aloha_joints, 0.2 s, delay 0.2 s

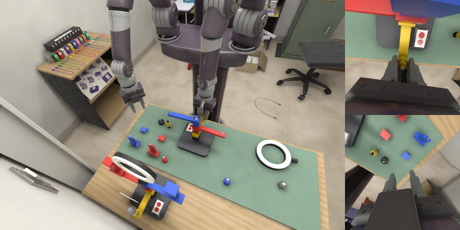R joints 0 26 36 92 0 26 -49, 437 -190 196, 0 0 -100, 76 -65 0, 36. L joints -22 16 70 91 -97 0 -67, 308 92 99, 5 -1 -100, -9 -100 1, 27. Torso joints 838. Base. Camera 809 227 765, -53 -33 -78, -41 90 -11
[-0.379, 0.277, 1.221, 1.590, -1.686, 0.006, -1.167, 0.29, 0.000, 0.457, 0.620, 1.612, -0.007, 0.454, -0.859, 0.38, 0.838, 0.000, 0.000, 0.000]

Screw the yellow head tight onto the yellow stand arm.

[-0.383, 0.257, 1.212, 1.614, -1.679, 0.010, -1.161, 0.00, 0.000, 0.455, 0.621, 1.613, -0.007, 0.453, -0.859, 0.38, 0.838, 0.000, 0.000, 0.000]
